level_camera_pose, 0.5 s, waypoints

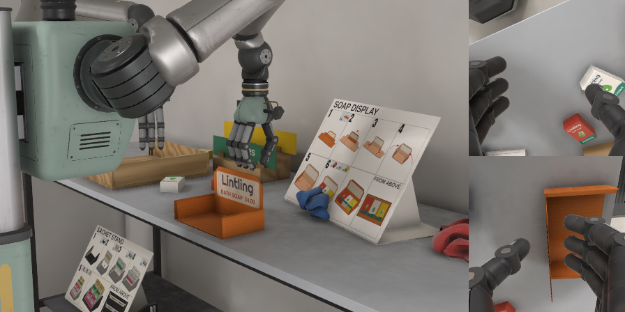R 46 294 1482, 0 100 0, -79 0 -62, 34, tips 0 -26 145, 23 25 146, 0 25 147, -23 25 147. L -219 286 1708, 0 100 -1, -20 1 98, 79, tips 0 49 145, 23 -48 147, 0 -47 147, -23 -47 147. Base. Camera 453, 0 19 98, 100 0 0
R511574621500600500421500438034t500500500i500500500m500500500r500500500 L445571677500600499480501598079t500500500i500500500m500500500r500500500 B500500500

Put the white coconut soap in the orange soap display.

R512574621500600500422500438073t500480500i500520500m500520500r500520500 L442570681500600500486500599079
